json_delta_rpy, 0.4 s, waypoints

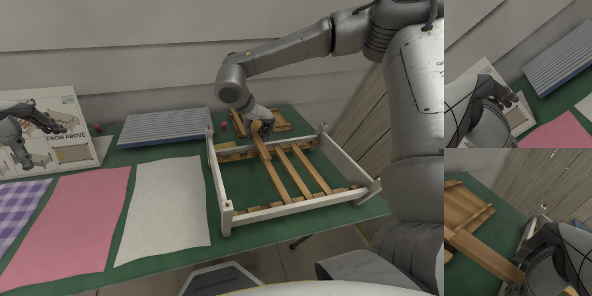R 534 -227 125, 1 -1 -100, 1 -100 1, 19, tips 15 31 134, 25 66 135, 7 66 135, -11 66 131. L 492 353 232, 0 0 -100, -100 0 0, 104, tips 9 10 133, 25 -112 135, 6 -113 135, -11 -113 131. Base. Head -12 46. Camera 134 -16 507, 68 -14 -72, -21 -98 0

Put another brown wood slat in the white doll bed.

{"right": {"position": {"x": -122.4, "y": 46.5, "z": -8.1}, "rotation": {"roll": 0.1, "pitch": 1.0, "yaw": 0.5}, "grip": 0.04, "thumb": {"thumb_x": 0.0, "thumb_y": 18.0, "thumb_z": -6.0}, "index": {"index_x": -1.4, "index_y": -9.3, "index_z": -2.9}, "middle": {"middle_x": -0.3, "middle_y": -5.9, "middle_z": -2.5}, "ring": {"ring_x": 0.0, "ring_y": -2.5, "ring_z": -0.8}}, "left": {"position": {"x": -0.2, "y": 0.6, "z": 0.0}, "rotation": {"roll": 0.0, "pitch": -0.1, "yaw": 0.0}}, "base": {"forward": 0.1, "left": -0.1, "turn_left": 0.0}, "head": {"pan": 0.1, "tilt": 0.0}}
